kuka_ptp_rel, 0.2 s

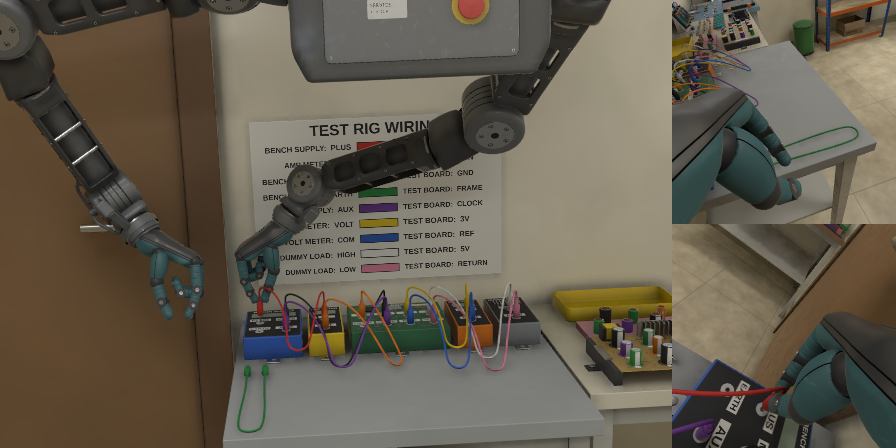R joints 38 -11 -85 53 60 -39 -31, 348 251 95, -2 0 -100, 0 100 0, 0, tips 15 38 125, 16 55 125, 7 45 64, -10 42 57. L joints 49 84 -110 105 124 -48 -95, 148 369 140, -41 0 -91, 0 100 0, 7, tips 15 -31 125, 15 -62 126, 7 -44 74, -10 -40 66. Torso joints 589. Base. Camera -1296 153 610, 97 -3 -23, -4 -100 -4

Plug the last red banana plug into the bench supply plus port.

R: PTP_REL {A1 -0.17, A2 -0.86, A3 0.20, A4 -1.84, A5 0.77, A6 0.48, A7 -1.42}
L: GRIP(6.8)
